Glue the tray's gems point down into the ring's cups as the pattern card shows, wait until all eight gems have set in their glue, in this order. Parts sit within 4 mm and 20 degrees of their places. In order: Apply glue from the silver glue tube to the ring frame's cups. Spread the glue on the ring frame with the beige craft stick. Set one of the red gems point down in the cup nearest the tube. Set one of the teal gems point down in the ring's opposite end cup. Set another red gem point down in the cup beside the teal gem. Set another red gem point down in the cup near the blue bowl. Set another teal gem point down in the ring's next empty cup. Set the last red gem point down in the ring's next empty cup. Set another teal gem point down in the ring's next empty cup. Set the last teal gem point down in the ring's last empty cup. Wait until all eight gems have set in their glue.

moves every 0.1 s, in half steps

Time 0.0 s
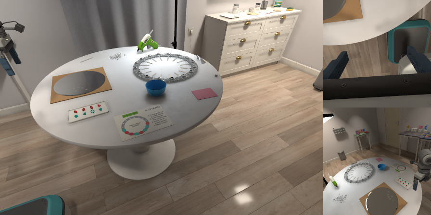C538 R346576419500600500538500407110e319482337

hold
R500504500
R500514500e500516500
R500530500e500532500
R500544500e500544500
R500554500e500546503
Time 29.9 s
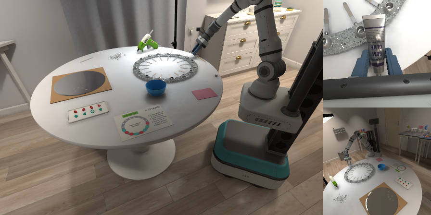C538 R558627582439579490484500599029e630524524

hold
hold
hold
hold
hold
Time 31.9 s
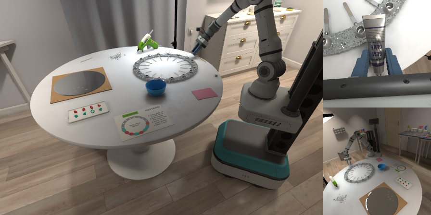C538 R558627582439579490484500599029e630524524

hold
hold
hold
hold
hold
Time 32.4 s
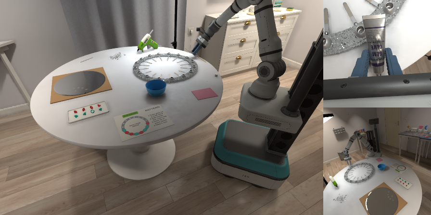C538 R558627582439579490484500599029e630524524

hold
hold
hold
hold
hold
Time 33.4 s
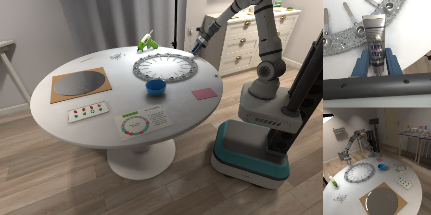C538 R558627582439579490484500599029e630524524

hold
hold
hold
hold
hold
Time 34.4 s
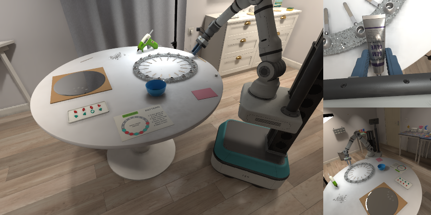C538 R558627582439579490484500599029e630524524

hold
hold
hold
hold
hold
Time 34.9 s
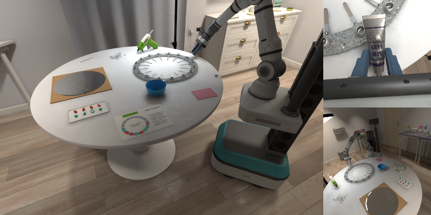C538 R558627582439579490484500599029e630524524

hold
hold
hold
hold
hold
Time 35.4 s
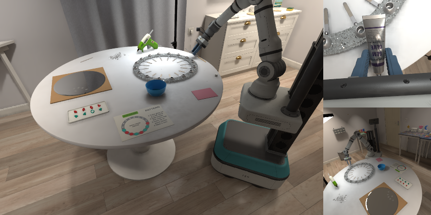C538 R558627582439579490484500599029e630524524

hold
hold
hold
hold
hold
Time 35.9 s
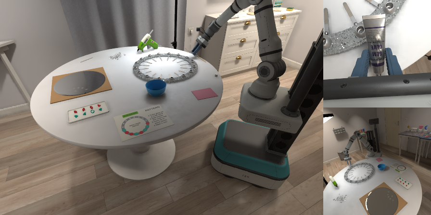C538 R558627582439579490484500599029e630524524

hold
hold
hold
hold
hold
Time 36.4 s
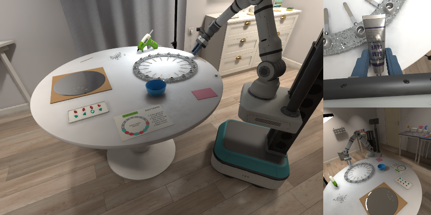C538 R558627582439579490484500599029e630524524

hold
hold
hold
hold
hold
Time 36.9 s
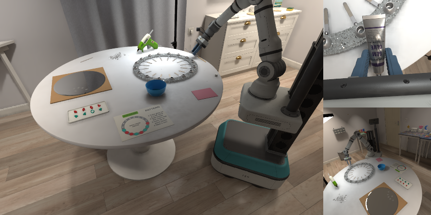C538 R558627582439579490484500599029e630524524

hold
hold
hold
hold
hold
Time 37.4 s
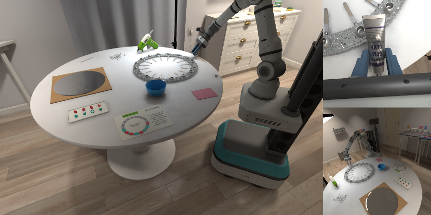C538 R558627582439579490484500599029e630524524

hold
hold
hold
hold
hold
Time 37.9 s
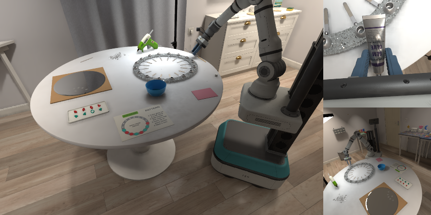C538 R558627582439579490484500599029e630524524

hold
hold
hold
hold
hold
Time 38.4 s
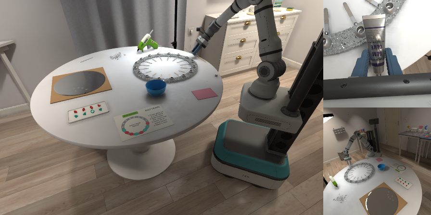C538 R558627582439579490484500599029e630524524

hold
hold
hold
hold
hold
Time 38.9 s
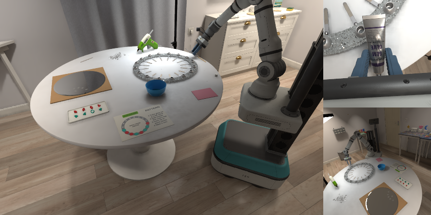C538 R558627582439579490484500599029e630524524

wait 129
R500500500
R500502500
hold
hold
hold
hold
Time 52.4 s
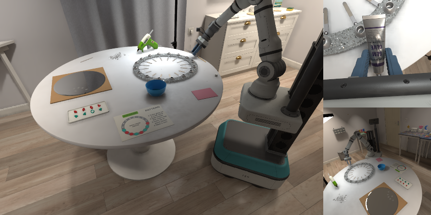C538 R558627582439579490484500599029e630524524

hold
hold
hold
hold
hold
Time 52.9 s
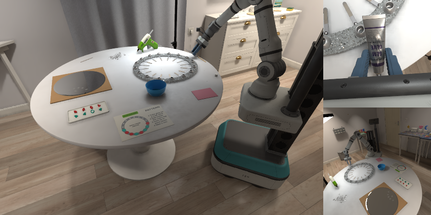C538 R558627582439579490484500599029e630524524

hold
hold
hold
hold
hold
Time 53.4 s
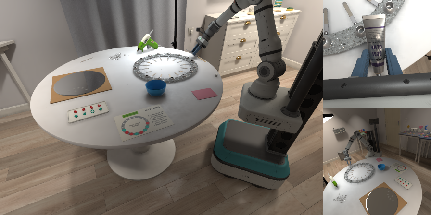C538 R558627582439579490484500599029e630524524

hold
hold
hold
hold
hold
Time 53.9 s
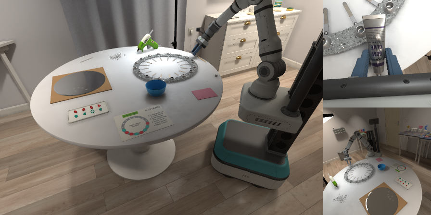C538 R558627582439579490484500599029e630524524

hold
hold
hold
hold
hold
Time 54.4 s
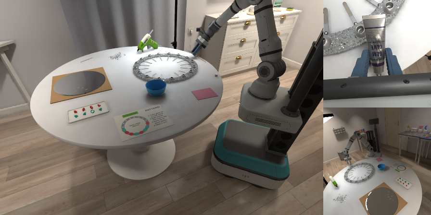C538 R558627582439579490484500599029e630524524

hold
hold
hold
hold
hold
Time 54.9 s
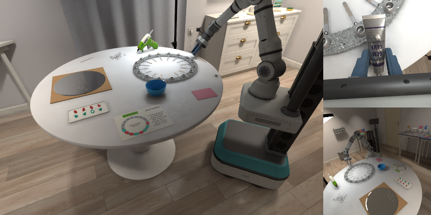C538 R558627582439579490484500599029e630524524

hold
hold
hold
hold
hold
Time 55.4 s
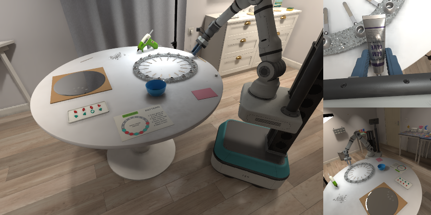C538 R558627582439579490484500599029e630524524

hold
hold
hold
hold
hold
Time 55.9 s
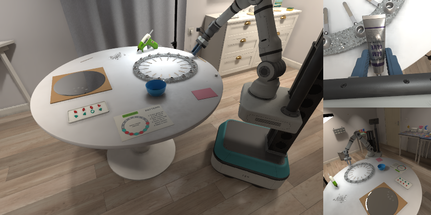C538 R558627582439579490484500599029e630524524

hold
hold
hold
hold
hold
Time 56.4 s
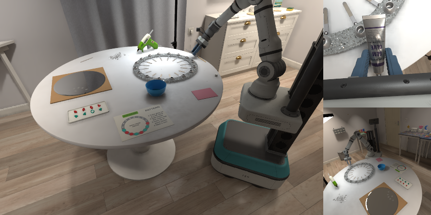C538 R558627582439579490484500599029e630524524

hold
hold
hold
hold
hold
